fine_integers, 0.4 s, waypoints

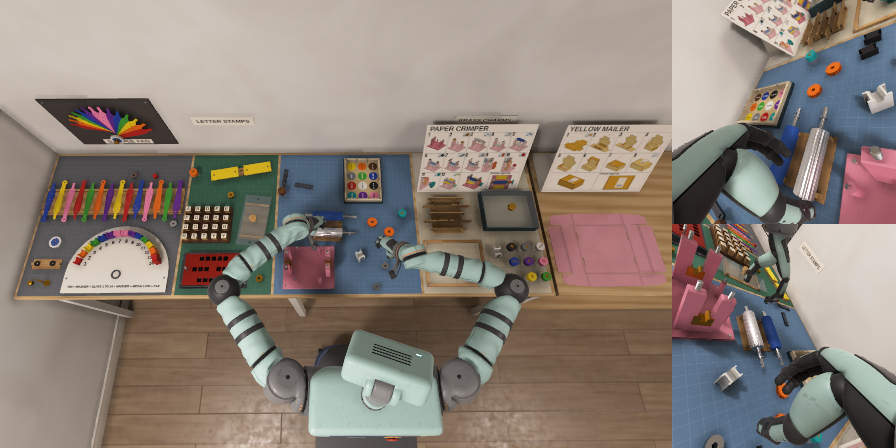R 500 -76 168, 0 1 -100, 83 56 0, 37, tips 12 15 105, 20 65 106, 6 64 106. L 584 167 135, -11 5 -99, -81 58 12, 51, tips 13 -8 104, 20 -71 106, 6 -71 105. Base. Camera 111 99 1420, 37 0 -93, 0 -100 0
49993,-7566,16845,-14672,-27710,-109,3720,1221,1477,10458,2038,6492,10557,562,6422,10572,58376,16711,13534,14022,-27237,-1533,5066,1271,-776,10443,1996,-7118,10557,555,-7086,10510,0,0,0

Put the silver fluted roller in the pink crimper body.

50731,-17234,17130,-20465,-23812,-81,3734,1234,1502,10459,2035,6499,10555,559,6376,10568,61917,12761,9699,19426,-23067,-1958,5079,1278,-826,10429,1993,-7066,10556,541,-7010,10505,-3,-1,-3
